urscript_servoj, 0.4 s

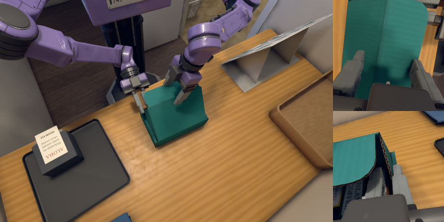R joints 105 25 39 132 -139 -110 172, 482 -120 126, 94 -2 -34, -3 -100 -2, 16. L joints 74 23 110 94 -63 -107 11, 495 -19 197, 0 -31 -95, -100 1 0, 70. Torso joints 767. Base. Camera 748 -216 713, -35 25 -90, 46 89 7
servoj([1.8330, 0.4431, 0.6733, 2.2955, -2.4248, -1.9197, 3.0095]) # right
rq_move(212) # right
servoj([1.2999, 0.3942, 1.9248, 1.6350, -1.0913, -1.8689, 0.1906]) # left
rq_move(64) # left
set_torso([0.767])
set_base([0.000, 0.000, 0.0000])

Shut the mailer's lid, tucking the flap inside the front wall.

servoj([1.8195, 0.4992, 0.6759, 2.3744, -2.4260, -1.9762, 2.9985]) # right
rq_move(201) # right
servoj([1.2998, 0.3938, 1.9235, 1.6366, -1.0939, -1.8677, 0.1931]) # left
set_base([0.000, 0.000, -0.0001])
